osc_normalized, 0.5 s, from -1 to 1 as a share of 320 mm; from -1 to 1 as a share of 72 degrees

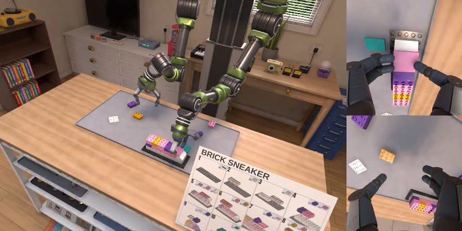R 546 -206 991, -1 2 -100, -45 89 3, 77, tips 0 -48 146, 12 46 146, -12 46 146. L 709 51 917, 3 -1 -100, 100 -2 3, 36, tips 0 27 129, 12 -26 130, -12 -26 130. Base. Camera 1371 285 1662, -73 -30 -61, -43 90 8

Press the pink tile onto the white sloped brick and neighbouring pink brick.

[-0.003, 0.001, 0.002, 0.000, 0.000, 0.000, -0.22, 0.000, 0.000, 0.000, 0.000, 0.000, 0.000, 0.000, 0.000, 0.000, -0.003, 0.002, -0.038, 0.004, -0.008, -0.006, 0.67, 0.000, 0.000, 0.000, 0.000, 0.000, 0.000, 0.000, 0.000, 0.000, 0.000, 0.000, 0.000]
